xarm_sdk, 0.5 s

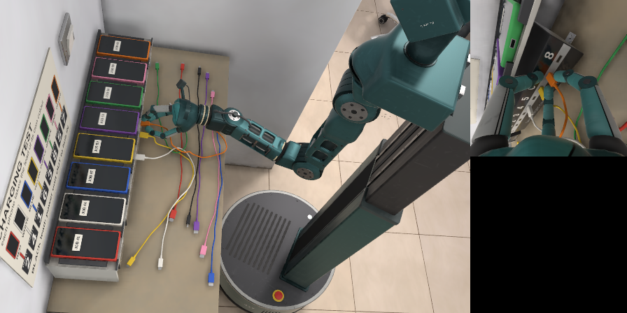R 570 100 69, 80 36 -48, -45 -17 -88, 22, tips 0 -19 152, 17 10 153, -17 10 153. Base. Camera 205 733 1228, 7 -49 -87, -89 -41 17
arm.set_servo_cartesian([569.6, 99.8, 68.6, -118.7, 1.7, -66.6])
arm.set_gripper_position(125)
arm.move_thumb(0.0, -18.6, 152.5)
arm.move_index(16.8, 9.7, 152.6)
arm.move_middle(-16.9, 9.8, 152.9)
base.move(0.0, 0.0, 0.0)

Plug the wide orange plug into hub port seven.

arm.set_servo_cartesian([556.8, 94.1, 91.8, -118.7, 1.7, -66.7])
arm.set_gripper_position(119)
arm.move_thumb(0.0, -19.2, 152.0)
arm.move_index(15.8, 9.7, 152.5)
arm.move_middle(-16.1, 9.9, 153.0)
base.move(-0.2, 0.0, 0.0)
